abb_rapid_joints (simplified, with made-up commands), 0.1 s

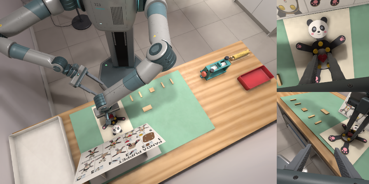R joints 87 54 -114 132 -130 24 25, 488 -75 86, 25 73 -64, 95 -32 0, 70. L joints 102 7 -126 82 -71 59 92, 648 12 39, 0 0 -100, 44 -90 0, 30. Torso joints 680. Base. Camera 893 181 1005, -39 0 -92, -4 100 1
T_ROB_R: MoveAbsJ [87.0,54.4,-114.0,132.4,-129.9,23.7,24.9], v10, fine, tool0;
T_ROB_R: g_MoveTo 70.3;
T_ROB_L: MoveAbsJ [101.8,7.4,-125.6,81.9,-71.3,59.0,91.5], v10, fine, tool0;
T_ROB_L: g_MoveTo 30.0;
Set_torso [680.4];
Set_base [0.0,0.0,0.0];

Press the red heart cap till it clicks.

T_ROB_L: MoveAbsJ [102.2,7.5,-125.4,82.2,-71.0,59.3,91.5], v20, fine, tool0;
T_ROB_L: g_MoveTo 41.0;
Set_base [0.1,0.1,0.0];
